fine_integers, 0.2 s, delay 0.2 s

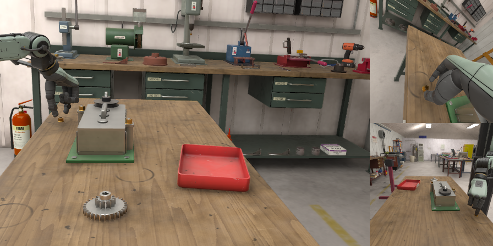R 539 -156 40, 0 0 -100, 97 -26 0, 17, tips 19 31 148, 20 82 150, 8 51 88, -13 48 80. Base. Camera -639 -775 364, 95 15 -26, 17 -98 6
53909,-15613,3968,-24915,-19092,-73,1671,1919,3069,14816,2032,8194,14987,764,5107,8818,-1336,4843,7971,0,0,0

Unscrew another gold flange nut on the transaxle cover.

53414,-16176,8523,-27169,-15765,-104,1675,1904,3039,14822,2024,8206,14983,771,5227,8939,-1335,4843,7983,16,0,0
